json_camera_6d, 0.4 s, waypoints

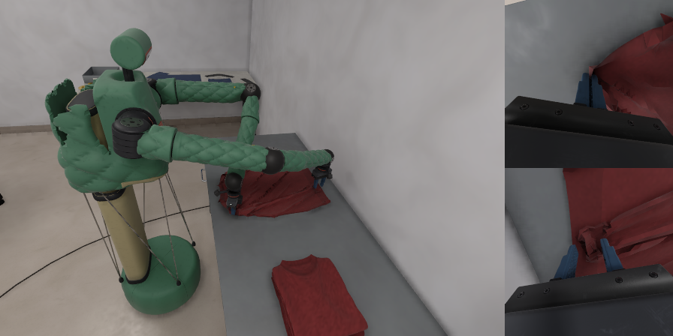R 405 105 1556, -5 81 59, -90 22 -38, 40. L -101 233 1353, -5 81 58, 18 -57 80, 2. Base. Camera 1814, 5 -81 -58
{"right": {"position": [0.405, 0.105, 1.556], "rotation": [0.437, 0.548, -0.714, -0.898, 0.221, -0.380], "gripper": 0.040}, "left": {"position": [-0.101, 0.233, 1.353], "rotation": [-0.982, -0.149, 0.117, 0.182, -0.566, 0.804], "gripper": 0.002}, "base": [0.000, 0.000, 0.000]}

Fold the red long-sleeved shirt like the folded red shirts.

{"right": {"position": [0.413, 0.094, 1.511], "rotation": [0.230, 0.581, -0.781, -0.972, 0.091, -0.218], "gripper": 0.040}, "left": {"position": [-0.101, 0.234, 1.353], "rotation": [-0.982, -0.149, 0.116, 0.181, -0.566, 0.804], "gripper": 0.002}, "base": [0.000, 0.000, 0.000]}
